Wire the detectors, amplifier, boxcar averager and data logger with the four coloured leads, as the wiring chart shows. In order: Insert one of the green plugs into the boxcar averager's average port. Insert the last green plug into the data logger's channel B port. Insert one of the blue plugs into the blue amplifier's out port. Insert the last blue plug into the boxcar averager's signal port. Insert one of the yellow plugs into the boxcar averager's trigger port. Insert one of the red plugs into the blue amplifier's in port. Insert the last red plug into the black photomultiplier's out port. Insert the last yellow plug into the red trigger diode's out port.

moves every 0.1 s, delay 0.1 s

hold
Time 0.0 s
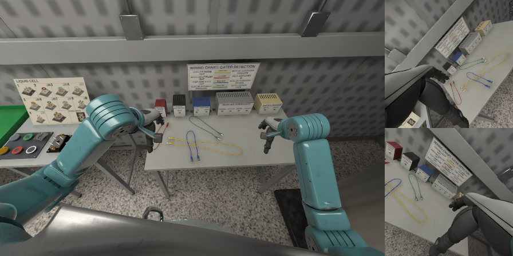C551 R572621335500600500516500599096t515488623i521606624m504606625e581607248 L469602325500600500484500401096t515512623i521394624m504394625e410597281 E509551

E492498
E476495
E463493
E466493
hold
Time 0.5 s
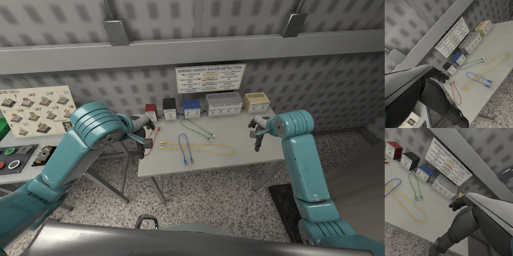C550 R559622342500600500504500600096t515488623i521606624m504606625e578608258 L458602321500600500496500400096t515512623i521394624m504394625e405597269 E502550

hold
hold
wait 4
Lm500502500
Li498500500m500519499
Li496500500m500544485
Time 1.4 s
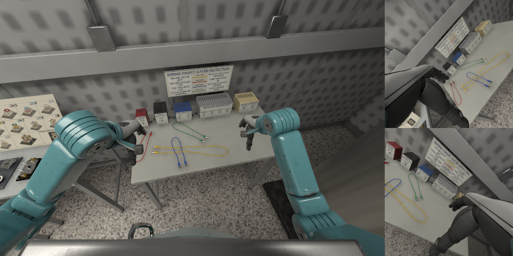C549 R556622344500600500500500600096t515488623i521606624m504606625e577608260 L455602319500600500500500400096t515512623i521394624m504400625e404597266 E500549

Li495500500m501555462
Lm502540457
Li498500500m502517470
hold
Lm500501494
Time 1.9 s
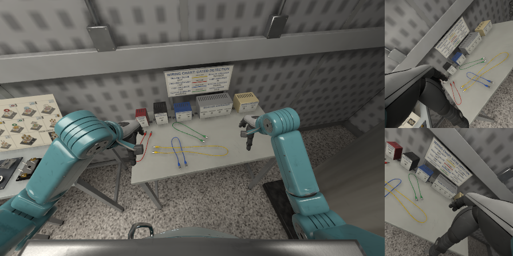C549 R556622344500600500500500600096t515488623i521606624m504606625e577608260 L455602319500600500500500400071t515512623i516395624m506457579e404597266 E500549

Lm500500495
Rm500498500
Ri498500500m500481499
Ri496500500m500456485
Ri495500500m501445462
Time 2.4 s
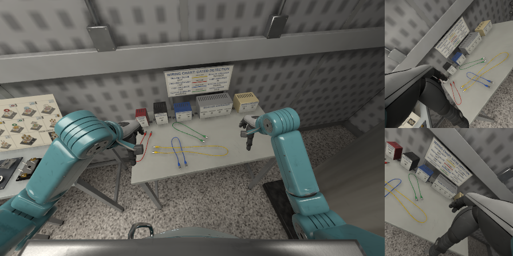C549 R556622344500600500500500600091t515488623i519605624m504583622e577608260 L455602319500600500500500400072t515512623i516394624m506456574e404597266 E500549

Rm502460457
Ri498500500m502483470
hold
Rm500499494
Rm500500495
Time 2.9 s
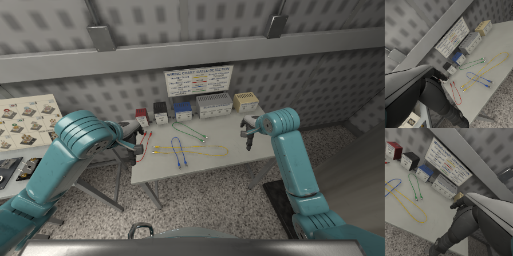C549 R556622344500600500500500600071t515488623i516605624m506543578e577608260 L455602319500600500500500400072t515512623i516394624m506456574e404597266 E500549

Re511496502
Re528490505
Re538484507
R500500500e539479509
Re537476510
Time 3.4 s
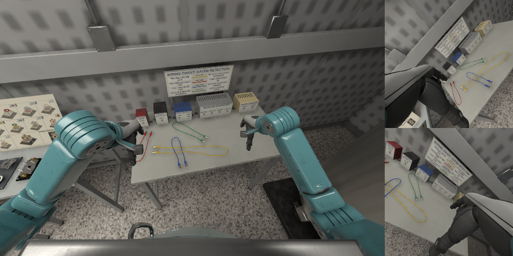C549 R556622344500600500501500600072t515488623i516605624m506544574e591602263 L455602319500600500500500400072t515512623i516394624m506456574e404597266 E500549

Re534475510
Re531473511
Re528472511
Re524471511
Re521471512
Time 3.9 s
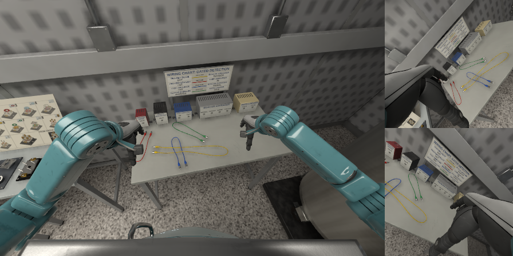C549 R556622344500600500501500600072t515488623i516605624m506544574e607587269 L455602319500600500500500400072t515512623i516394624m506456574e404597266 E500549

Re518470512
Re515471511
Re512471511
Re510472511
Re508472511
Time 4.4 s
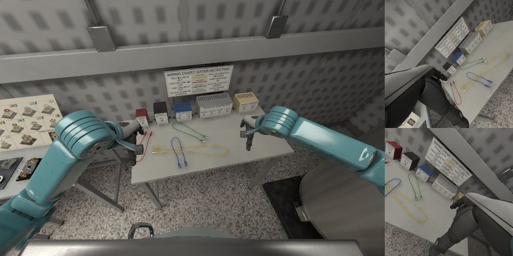C549 R556622344500600500501500600072t515488623i516606624m506544574e614572275 L455602319500600500500500400072t515512623i516394624m506456574e404597266 E500549

Re506473511
Re504473511
Re503474510
Re501474510
Re500474510
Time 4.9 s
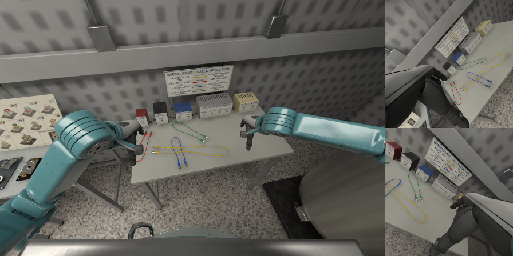C549 R556622344500600500501500600072t515488623i516606624m506544574e616557281 L455602319500600500500500400072t515512623i516394624m506456574e404597266 E500549

Re497475511
Re496473511
Re494473511
Re494472510
R499500499500501500500t500503501i500497501e489475512 L500501501500501500500t500497501i500503501
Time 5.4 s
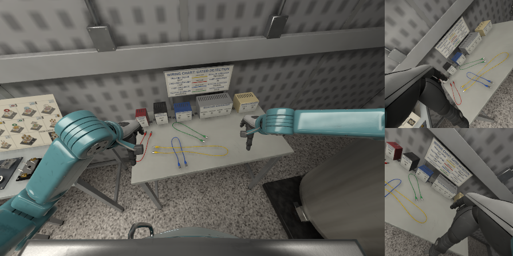C549 R556622344500600500501500600072t515488623i516606624m506544574e614543286 L455602319500600500500500400072t515512623i516394624m506456574e404597266 E500549

R492497498500505499500t500509502i500492502e487483513 L502501508500507500500t500491502i500508502
R484494497499510499500t500511501i500489501 L503502515500513500500t500489501i500511501
R476492495499515498500t500512500i500487499 L504503523500520500500t500488500i500513499
R469490494500518497500t500509498i500489494 L506504529500525500500t500491498i500511494
R464488493499521497500t500509492i500488486 L507505534500528499500t500491492i500512486
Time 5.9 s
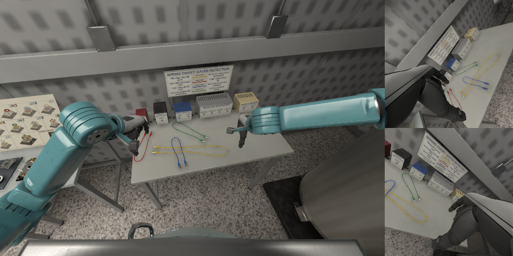C549 R546618342502600500522500598048t515503624i516588623m506544574e603539296 L457604328499600500472499404048t515497624i516412623m506456574e401594269 E500549

R461487493499524497500t500512485i500489484e448498528 L507506536500531499500t500488485i500511484
R461487493499524497500t501510485i501490489e446499524 L507506537501532499500t500490485i501510489
R463487494499522497500t501510489i501490495 L508506537501532499500t501490489i501510495
R469489494498519497500t501511495i501491499 L508505536501531500500t501489495i501509499
R475491495498516498500i501489500 L508505534501530500500t501491498i501511500
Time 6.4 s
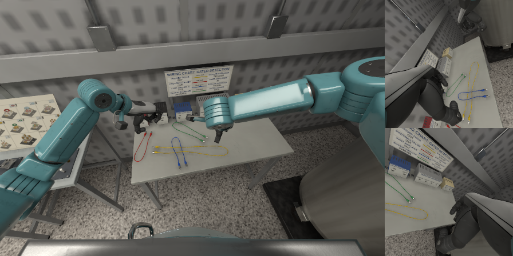C549 R527611338507600495559500581022t517520607i517570608m506544574e577540307 L462607348500600500424499435022t517480607i517430608m506456574e404586281 E500549

R481493496499512499500t501510499i501495500 L507504530501526500500t501490499i501505500
R487495497500509499500t501507500i501495500 L506504525500522500500t501493500i501505500
R493497499 L504503519500517500500
Rt499495500i500498499 L503502513501512500500t499505500i500502499
Rt499499499i500495498m500500498 L502501506501506500500t500501499i501505498m500500498
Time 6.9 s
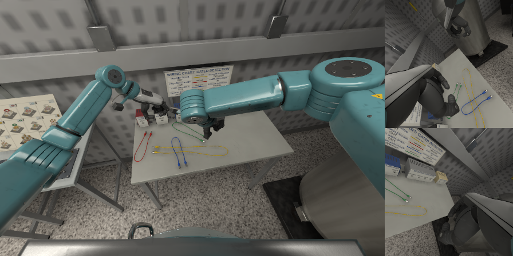C549 R520609337507600494570499572009t517529606i518563608m506543574e568541308 L464609360500600500405500468009t517471606i518437608m506457574e413578293 E500549

Rt500502500i499500500m499500500 L500500502t500498500i499500500m500499500
Ri500501501m500500501 Li500499501m500500501
Rt501500500i500500501m500500501 Lt500499500i500500501m500500501
R500501500t500501500i500501500 Lt500499500i500499500
R500503500e501505500 L500503500e501505500
R500507500e503515500 L500507500e502509500
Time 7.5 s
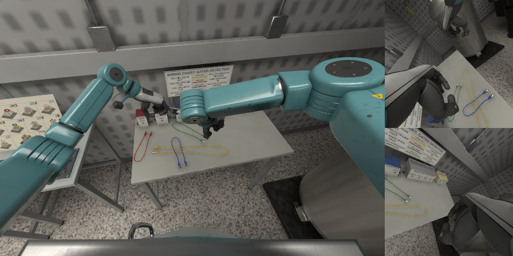C549 R520609337507600494570499572008t517530606i518562608m506543574e568542309 L464609361500600500405500469007t517470606i518438608m506456574e414579293 E500549

R500511500499500500500t500501500e504523500 L500512500e501513500
R501515500e504528500 L500515500e500517501
R501520500e503533500 L500520500e500521501
R500523500e503535500 L500523500e500523501
R500526500e502536500 L500526500e500524500
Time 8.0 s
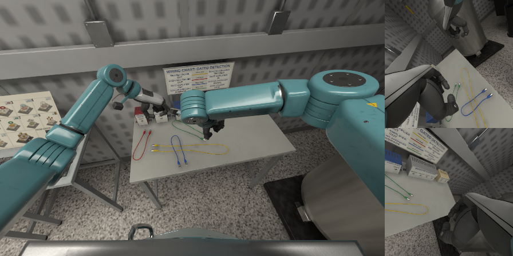C549 R521610336507599493570500572007t517531606i518563607m506543574e570550308 L464610360500600500405500469007t517469606i518437607m506456574e414581292 E500549

R500524500e501533500 L500524500e500523501
R500521500e501529501 L500520501e499521502
R500520500e501528501 L500519500e499521502
R500520500e501528501 L500520500e499522501
R500519500e501527502 L500520500499500500500e499522502
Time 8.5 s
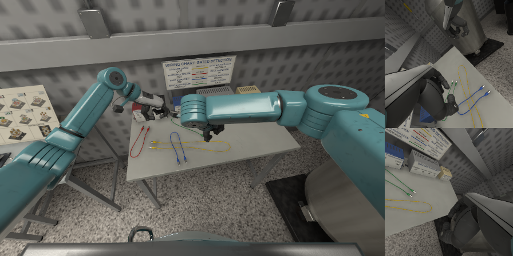C549 R521611334507599493570500572007t517531606i518563607m506543574e570555306 L464611358500600500405500469007t517469606i518437607m506456574e414582291 E500549

R500522500e501528502 L500522500e499523502
R500522500e500526503 L500522500e499523501
R500520500e500522503 L500520500e498523501
R500520500e500520504 L500520500e498523501
R500521500e500519504 L500521500e498523502
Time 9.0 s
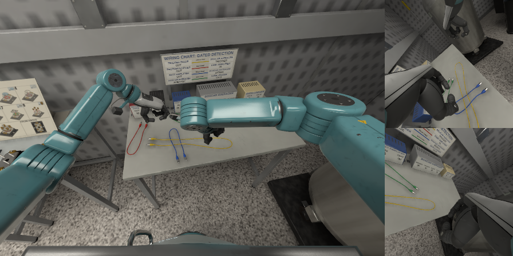C549 R521611332507599493570500572007t517531606i518563607m506543574e571557305 L464611355500600499405500469007t517469606i518437607m506456574e413583289 E500549

R500522501e500519505 L500522500e498523501
R500521500e500519505 L500521500e498523502
R500521500e500519505 L500521500e498524502
R500520500e500518505 L500520500e498523502
R500520500e500518505 L500521500e498523502
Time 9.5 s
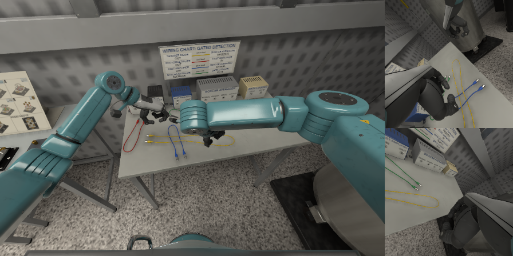C549 R521611329507599493570500572007t517531606i518563607m506543574e571556305 L464611352500600499405500469007t517469606i518437607m506456574e412584287 E500549

R500521500e500518506 L500521500e497523502
R500521500e500519506 L500521500e497524502
R500520500e500519506 L500520501e497523503
R500520500e500518506 L500520500e497523502
R500521500e500517506 L500521500e497523502
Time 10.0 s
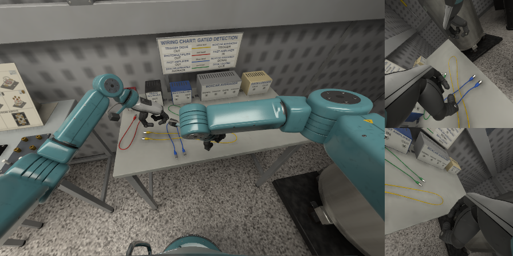C549 R521611325507599493569500572007t517531606i518563607m506543574e571554304 L464611349500600499405500469007t517469606i518437607m506456574e410585284 E500549

R500520500e500517507 L500520500e497523502
R500520500e500518507 L500520500e497523503
R500520500e500518507 L500519500e496523503
R500518500e500517508 L500518500e496523503
R500515500e500515508 L500515500e496522504
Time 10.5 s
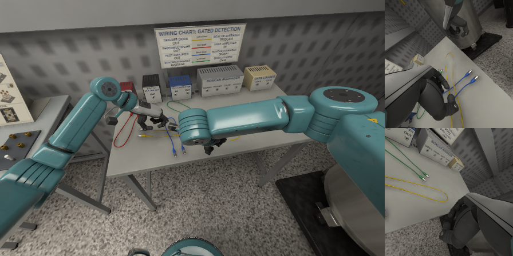C549 R521610321507599493570500572007t517531606i518563607m506543574e571552304 L464610344500600500405500469007t517469606i518437607m506456574e408586282 E500549

R500511500e500512506 L500510500e497516503
R500506500e500506503 L500505500e497509502
L500502499501500500500
hold
L500501500
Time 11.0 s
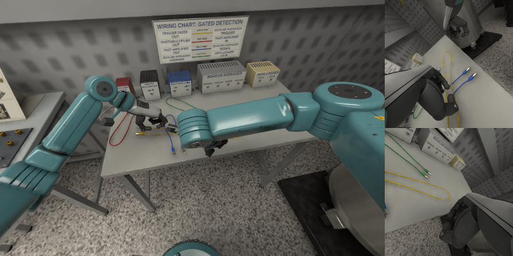C549 R521608318507599493570500572007t517531606i518563607m506543574e571549303 L464607342500600501405500469007t517469606i518437607m506456574e407585280 E500549

R500501500
hold
R499502498 L499501499
R498511493500499500500e497500500 L493504495
R498519488e495498501 L487506491499500500500
R498520486501499500500e493495502 L485507490
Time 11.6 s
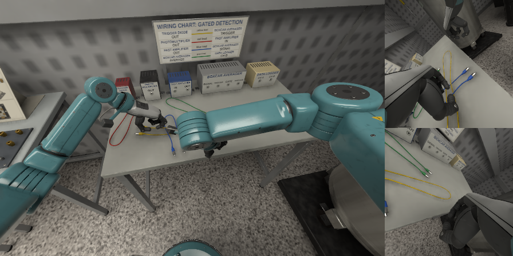C549 R520611316507599493569500572007t517531606i518563607m506543574e569549303 L462609340500600500405500469007t517469606i518437607m506456574e405586278 E500549

R499517489500499500500e493496501 L487506491
R500509494e497499500 L493503495
R500503498e499500500
hold
hold
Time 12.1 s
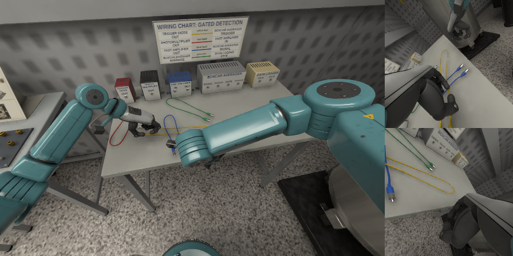C549 R520617312507599493568500573007t517531606i518563607m506543574e567549304 L458611337500600500405500469007t517469606i518437607m506456574e402586275 E500549

B501500500
B506497503
R500500500 B516493507
B528489511
B538486514
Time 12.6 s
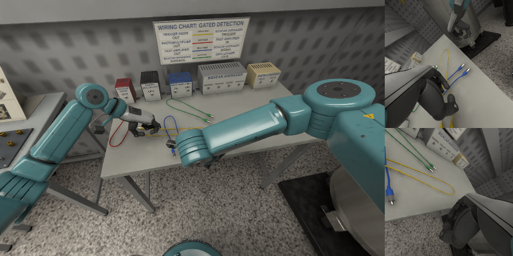C549 R520617313507599493568500573007t517531606i518563607m506543574e568549307 L458610338500600500405500469007t517469606i518437607m506456574e403586277 E500549

B546483518
B553481520
B557479522
B559478523
B559478523
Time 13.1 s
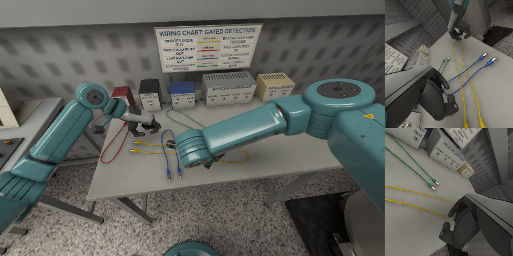C549 R520617312507599493568500573007t517531606i518563607m506543574e568549308 L458611337500600500405500469007t517469606i518437607m506456574e403586277 E500549

B557479522
B553480521
B546482519
B538485515
B530489511
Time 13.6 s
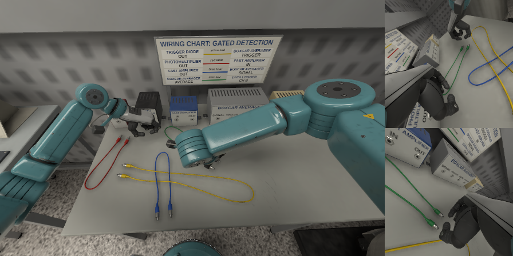C549 R520617312507599493568500573007t517531606i518563607m506543574e568548305 L458611337500600499405500469007t517469606i518437607m506456574e402586276 E500549

B520493508
B508497504
hold
hold
hold
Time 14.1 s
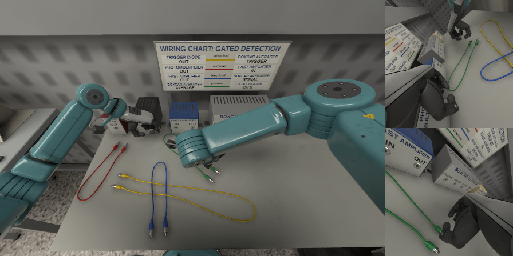C549 R520617312507599493568500573007t517531606i518563607m506543574e567549304 L458610338500600500405500469007t517469606i518437607m506456574e402586275 E500549

hold
hold
hold
R500510500500499500500
R499520500500498500500
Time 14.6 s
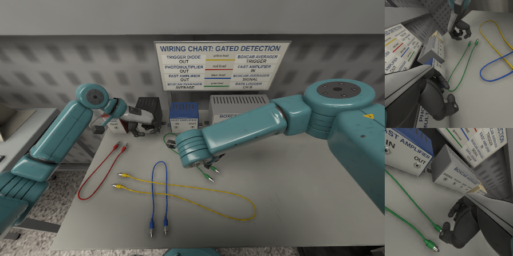C549 R520617312507599493568500573007t517531606i518563607m506543574e567549304 L458611337500600500405500469007t517469606i518437607m506456574e402586275 E500549

R499523499500497500500
R500521499
R500518500
R500514500
R500510500
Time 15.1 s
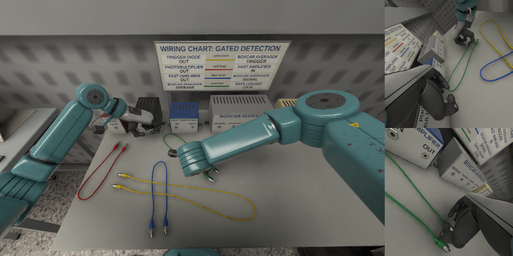C549 R519628312508599493566500575007t517531606i518563607m506543574e566555303 L458611337500600500405500469007t517469606i518437607m506456574e402586275 E500549

R500507500
R500505499
hold
hold
Ri500500501
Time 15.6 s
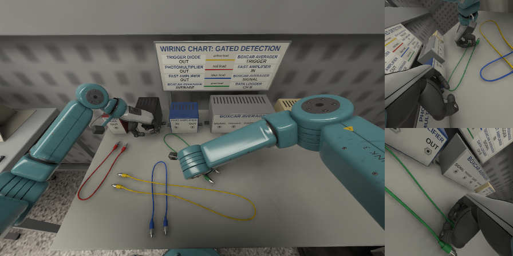C549 R519631312508599493566500575006t517532606i518563607m506543574e566557302 L458611337500600500405500469007t517469606i518437607m506456574e402586275 E500549

Rt500504500i500496501
hold
R500501500t500504500i500495500
Ri501495500
Ri501495500
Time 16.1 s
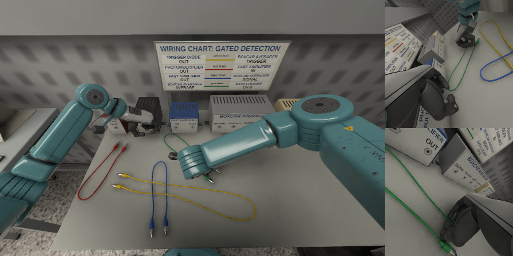C549 R519630312508599494566500575000t518535606i518558608m506543574e566557302 L458611337500600500405500469007t517469606i518437607m506456574e402586275 E500549

Rt500502500i500495500
Rt500499499i500499499
Rt501502497i501497498m500500498
Rt501506496i501495497m500500497
Rt501507496i501494497m500500497
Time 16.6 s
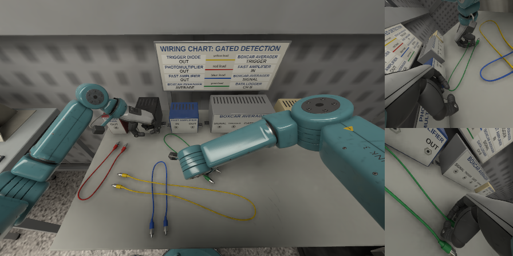C549 R519631312508599493566500575000t518536605i519555607m506543573e566557302 L458611337500600500405500469007t517469606i518437607m506456574e402586275 E500549

R500496500t501507497i501493497m500500497
R500488500t501504498i501495498m500500497e501490502
R501479501t500502500i500498500m500500497
R502471501i500497499m500500497
R505469501t500503499m500500497
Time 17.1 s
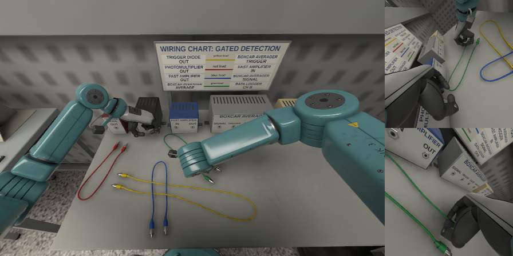C549 R520624312508599493566500575000t518536606i519554607m506543568e567552303 L458611337500600500405500469007t517469606i518437607m506456574e402586275 E500549

R510473502m500500497e512478502
R510483503e509480501
R505493502500500500500m500501498
R501498500
hold
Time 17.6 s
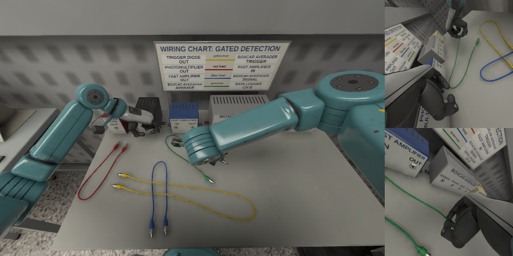C549 R523615313507600493566500575000t518536606i519554608m506544564e571545304 L458611337500600500405500469007t517469606i518437607m506456574e402586275 E500549

hold
R505500502500493500500e506489500
R511500505500485500500e514479499
R518500508500477500500e526478495
R522500510500472500500t501504498i501496498e540486490
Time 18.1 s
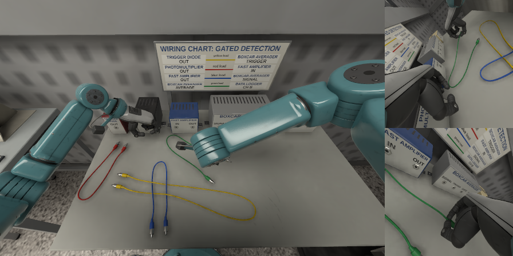C549 R527615315509600495549500587000t518536606i519554608m506544564e577538303 L458611337500600500405500469007t517469606i518437607m506456574e402586275 E500549

R524499511500468501500t501505498i501495498
R526500512500466501500t501506497i501495497m500501499
R527499512500466500500t501507497i501494497
R528499511500466500500t500508497i501493496
R529500510500465501500t501509496i502492496e556505457
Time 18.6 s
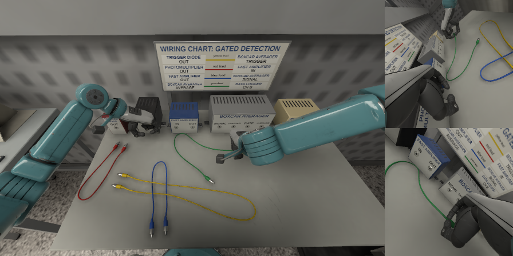C549 R542614321509600501490500599000t518537606i519553608m506545563e605532290 L458611337500600500405500469007t517469606i518437607m506456574e402586275 E500549

R530500509500465501500e553513452
R530500508500466500500e542510455
R527500506499467500500i499492495e529505463
R523500506500470501500e517498475
R519500505500475501500
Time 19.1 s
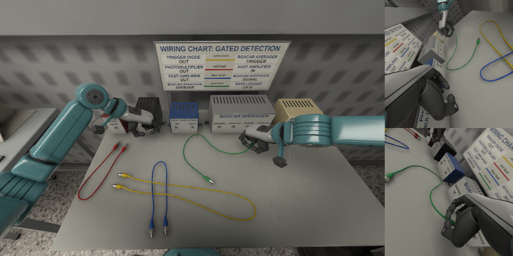C549 R556614325506600505434501575000t517538606i521553608m506545563e624535269 L458611337500600500405500469007t517469606i518437607m506456574e402586275 E500549

R518499505500477500500
R517499506500479500500e501491497
R516499506500480500500e502504497
R515500505500480500500e504514495
R515500504500479500500e502517498
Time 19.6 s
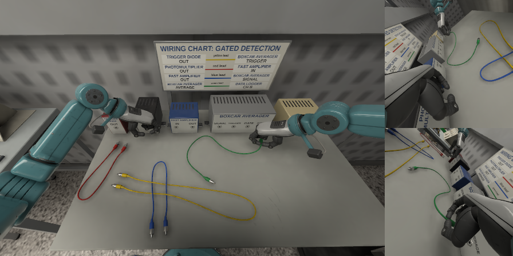C549 R565614328504600507411500545000t517538606i521553608m506545563e626534266 L458610337500600500405500469007t517469606i518437607m506456574e402586275 E500549

R516502505500475500500
R517502507500473500500
R515504510500477500500
R513506512500484500500
R508511515500492500500
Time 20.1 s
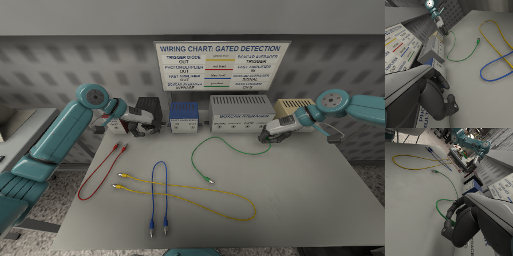C549 R574616333500600507400500507000t517538606i521553608m506545563e623541271 L458611337500600500405500469007t517469606i518437607m506456574e402586275 E500549

R504515518
R501512517t501506498i499494497
R500505514t501503499i499496498
R500501507
R500500502t501504498
